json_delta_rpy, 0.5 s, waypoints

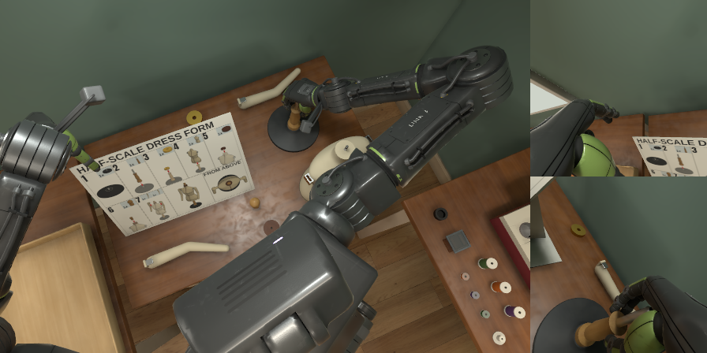R 288 -450 141, 1 -2 -100, 100 -4 1, 26, tips 14 25 124, 24 67 126, 7 65 125, -10 41 57, -22 42 51. L 491 8 491, 0 0 -100, -100 0 0, 96, tips 15 12 123, 23 -106 124, 6 -106 125, -10 -40 66, -21 -39 59. Base. Camera 69 -40 1109, 17 -19 -97, -79 -61 -1

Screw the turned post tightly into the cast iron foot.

{"right": {"position": {"x": -0.7, "y": -0.2, "z": -1.0}, "rotation": {"roll": 0.2, "pitch": 0.2, "yaw": 8.6}, "grip": 0.31, "thumb": {"thumb_x": 0.9, "thumb_y": -0.6, "thumb_z": 0.0}, "index": {"index_x": 0.0, "index_y": 1.6, "index_z": 0.1}, "middle": {"middle_x": -0.1, "middle_y": 2.9, "middle_z": 0.1}, "ring": {"ring_x": 0.0, "ring_y": -1.3, "ring_z": 6.2}, "little": {"little_x": 1.0, "little_y": -2.4, "little_z": 6.7}}, "left": {"position": {"x": 0.2, "y": -0.7, "z": -0.3}, "rotation": {"roll": 0.1, "pitch": 0.0, "yaw": 0.0}, "thumb": {"thumb_x": -0.1, "thumb_y": -0.3, "thumb_z": 0.1}, "index": {"index_x": -0.1, "index_y": -0.1, "index_z": 0.0}, "middle": {"middle_x": 0.1, "middle_y": 0.0, "middle_z": 0.0}, "ring": {"ring_x": -0.2, "ring_y": -0.7, "ring_z": 0.4}, "little": {"little_x": 0.5, "little_y": 0.4, "little_z": 0.2}}, "base": {"forward": -0.1, "left": 0.1, "turn_left": 0.0}}
